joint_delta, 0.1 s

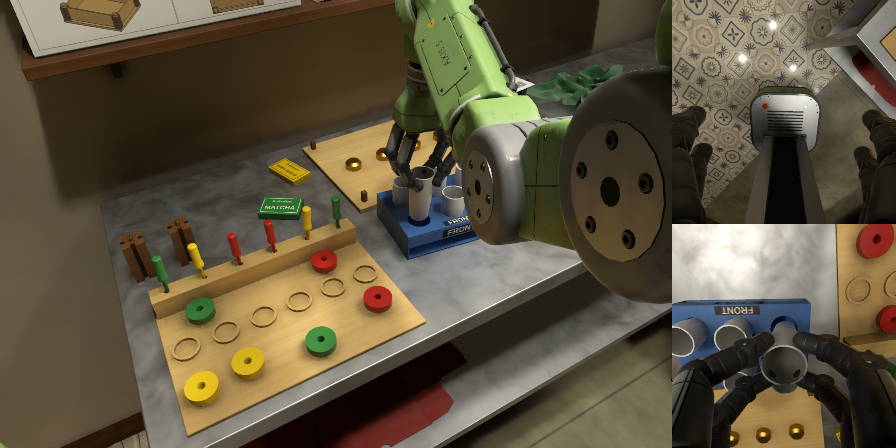R joints 60 10 34 64 128 138 25, 316 -608 139, 0 0 -100, 74 67 0, 14, tips 19 -15 145, 18 15 145, -18 15 145, -18 -15 145. L joints -31 -34 88 59 119 149 -120, 388 15 218, 0 0 -100, 0 -100 0, 126, tips 18 74 147, 18 -74 147, -18 -74 147, -18 74 147. Torso joints 807. Base. Camera 178 0 554, 34 -70 -63, -92 -39 -6

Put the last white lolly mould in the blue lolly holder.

R501509463502533453532486t500516493i500476489m500478490r500524489 B500500500
